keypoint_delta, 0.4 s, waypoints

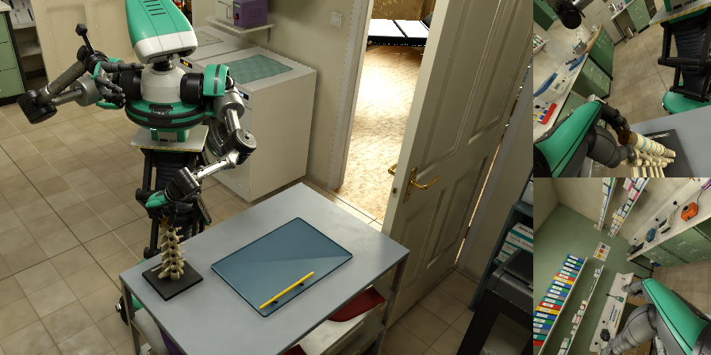R -336 489 1160, 94 -10 -32, -29 24 -92, 96, tips 15 -12 123, 21 106 124, 4 106 125, -13 107 122, -28 104 102. L -275 943 1136, -1 100 1, 88 1 -47, 19, tips 16 -26 124, 24 -60 126, 6 -60 125, -10 -43 56, -22 -42 51. Base. Camera 1190, 3 56 83, 100 -5 0

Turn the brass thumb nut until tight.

R500500500 L499500500484501503518501499t500486496i499508498m500507497r500499500l500500500 B500500500
